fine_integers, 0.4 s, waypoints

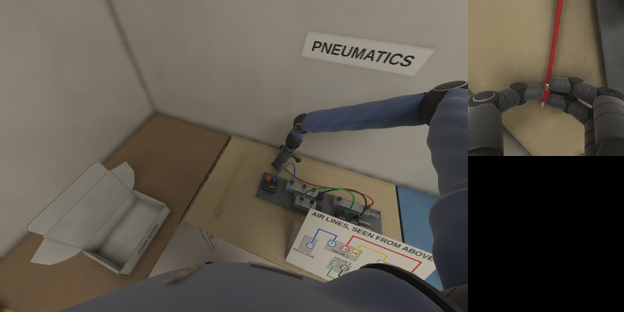R 764 -274 1, 7 7 -99, -67 75 0, 5, tips 0 -15 157, 15 14 157, -15 12 159. Base. Camera 132 -5 923, 60 1 -80, 2 -100 0
76408,-27380,115,-10847,28481,585,533,0,-1513,15694,1517,1353,15740,-1517,1186,15928,0,0,0

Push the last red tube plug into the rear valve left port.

76331,-27392,1355,-10853,28447,573,0,0,-497,15226,1517,627,15607,-1517,178,15527,8,-6,0
